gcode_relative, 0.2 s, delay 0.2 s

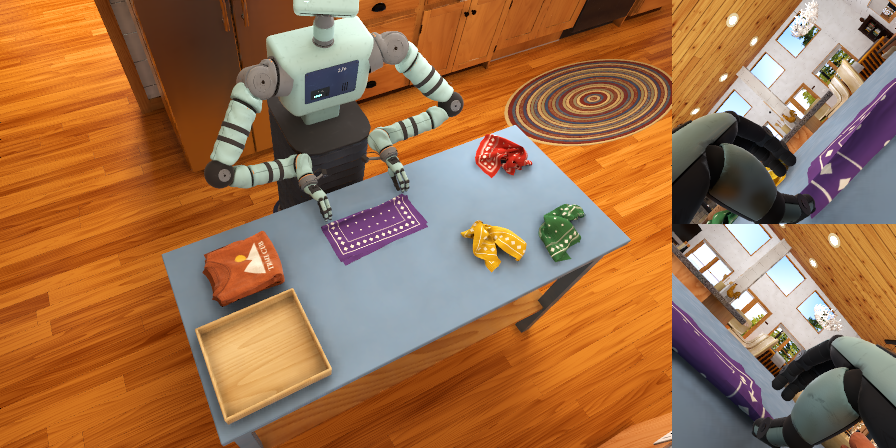R 395 -151 875, 67 1 -74, 74 1 67, 28, tips 13 19 105, 18 60 105, 4 60 105. L 390 139 875, 67 1 -74, -74 -2 -67, 28, tips 13 -19 105, 18 -60 105, 4 -60 105. Base. Camera 1184 -519 2098, -50 26 -82, 42 91 3

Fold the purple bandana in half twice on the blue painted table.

T1 G91 G1 X1.1 Y0.0 Z11.1 A-0.1 B2.0 C0.4 S28.2
T2 G91 G1 X1.3 Y0.5 Z11.0 A-0.1 B2.1 C-0.7 S28.3
